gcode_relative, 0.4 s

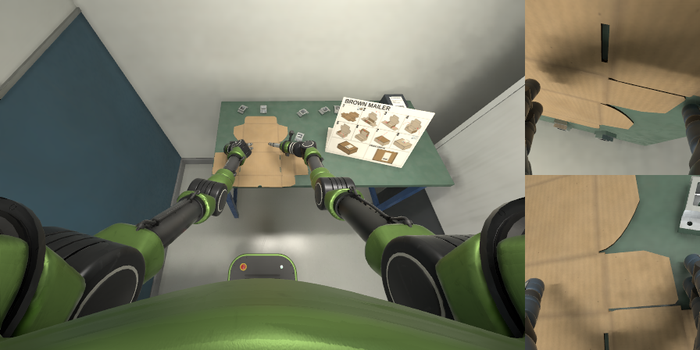R 754 -117 34, 65 13 -75, -1 -99 -17, 126, tips 0 -75 146, 12 74 147, -12 75 146. L 746 137 26, 65 -13 -75, 1 99 -16, 126, tips 0 76 145, 12 -74 147, -12 -74 147. Base. Head 0 62. Camera 97 -1 913, 47 0 -88, 0 -100 0

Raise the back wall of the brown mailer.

T1 G91 G1 X-0.6 Y0.0 Z-0.1
T2 G91 G1 X-0.7 Y0.1 Z-0.1
